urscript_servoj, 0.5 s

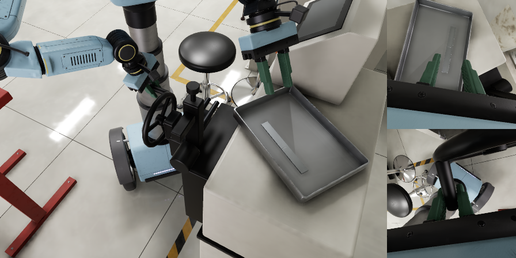R joints 68 28 -111 125 -128 59 -117, 238 -16 274, -3 33 -94, 68 -68 -26, 19. L joints 101 48 -104 116 -125 75 86, 524 222 502, 62 11 -78, 18 -98 1, 38. Torso joints 394. Camera 908 -78 964, -57 16 -81, 29 96 -2
servoj([1.1914, 0.4964, -1.9372, 2.1899, -2.2406, 1.0235, -2.0484]) # right
rq_move(212) # right
servoj([1.7605, 0.8387, -1.8196, 2.0313, -2.1859, 1.3101, 1.4972]) # left
rq_move(167) # left
set_torso([0.394])

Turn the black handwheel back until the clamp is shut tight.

servoj([1.3411, 0.7201, -1.9273, 2.1274, -1.9504, 0.9172, -2.4118]) # right
rq_move(227) # right
servoj([1.7595, 0.8350, -1.8196, 2.0266, -2.1849, 1.3096, 1.4961]) # left
